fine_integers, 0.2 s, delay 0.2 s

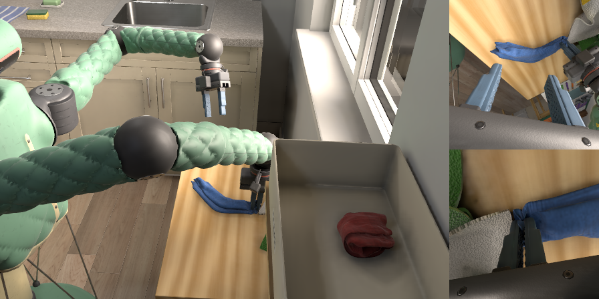R 697 290 18, -7 -2 -100, -97 -24 7, 5. L 505 481 199, 27 -49 -83, 85 -29 44, 53. Camera 897 -750 933, -23 79 -56, 96 29 3
69720,29023,1752,24341,-18944,-637,460,50503,48090,19907,21460,13829,-580,5341

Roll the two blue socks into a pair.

68916,29037,5089,24725,-18786,-434,0,51299,47921,20452,20078,15011,-1385,5341
